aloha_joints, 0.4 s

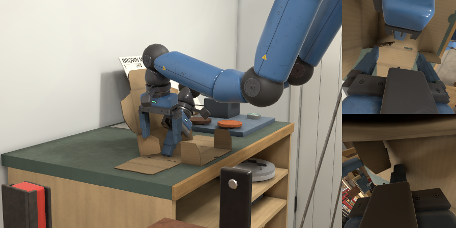R joints -19 19 66 35 -74 12, 525 67 16, 2 59 -80, 1 -80 -59, 0. L joints -8 14 92 11 -102 -80, 519 110 75, 4 -19 -98, -100 1 -4, 93. Torso joints 801. Base. Camera -188 1291 371, 49 -86 -17, -87 -50 1
[-0.145, 0.244, 1.600, 0.185, -1.778, -1.394, 0.99, -0.326, 0.339, 1.156, 0.615, -1.299, 0.216, 0.00, 0.801, 0.000, 0.000, 0.000]

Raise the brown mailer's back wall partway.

[-0.132, 0.415, 1.354, 0.176, -1.745, -1.410, 0.99, -0.329, 0.339, 1.137, 0.604, -1.299, 0.222, 0.00, 0.800, 0.000, 0.000, 0.000]
